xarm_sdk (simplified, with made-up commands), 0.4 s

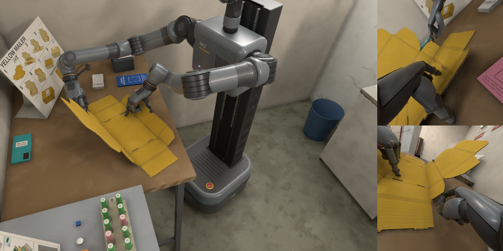R 596 -352 815, -6 26 -96, 47 86 20, 0, tips 35 77 94, 29 109 121, 6 40 64, -13 38 59. L 414 -174 815, 8 15 -98, -96 29 -4, 70, tips 17 13 122, 29 -103 124, 6 -44 75, -13 -40 67. Base. Camera 907 675 1743, -48 -49 -72, -75 66 5
right.set_servo_cartesian([596.1, -351.9, 815.2, 168.4, -10.0, 153.5])
right.set_gripper_position(0)
right.move_thumb(35.5, 77.3, 93.8)
right.move_index(29.4, 109.4, 121.1)
right.move_middle(5.6, 40.2, 64.3)
right.move_ring(-13.0, 37.6, 59.3)
left.set_servo_cartesian([414.0, -174.2, 815.4, -177.8, 9.7, -106.2])
left.set_gripper_position(623)
left.move_thumb(17.3, 13.4, 121.6)
left.move_index(28.7, -102.8, 124.5)
left.move_middle(5.6, -43.9, 74.9)
left.move_ring(-13.1, -40.3, 66.9)
base.move(0.0, 0.0, 0.0)

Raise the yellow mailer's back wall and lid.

right.set_servo_cartesian([597.0, -350.2, 814.0, 168.4, -10.0, 153.6])
right.move_thumb(35.5, 77.7, 94.6)
right.move_index(29.6, 110.2, 120.7)
right.move_middle(5.6, 40.4, 64.9)
right.move_ring(-12.8, 37.6, 59.3)
left.set_servo_cartesian([413.9, -173.6, 813.1, -178.8, 9.8, -106.7])
left.set_gripper_position(631)
left.move_thumb(17.4, 13.2, 121.7)
left.move_index(29.8, -109.4, 121.3)
left.move_middle(5.6, -44.3, 74.7)
left.move_ring(-13.1, -39.6, 66.6)
base.move(-0.1, 0.0, 0.0)
